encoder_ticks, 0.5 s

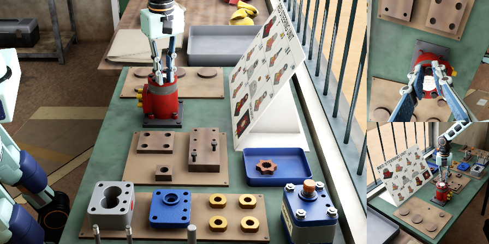R joints -19 28 -22 110 15 44 64, 486 15 968, 0 1 -100, -96 -26 0, 19. Torso joints 400. Base. Camera 314 -1096 1527, 16 83 -53, 98 -21 -2
1828,2372,1801,3301,2220,2552,2773,19,400,0,0,2048

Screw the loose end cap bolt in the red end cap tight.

1972,2361,1987,3289,2094,2545,2114,19,400,0,0,2048
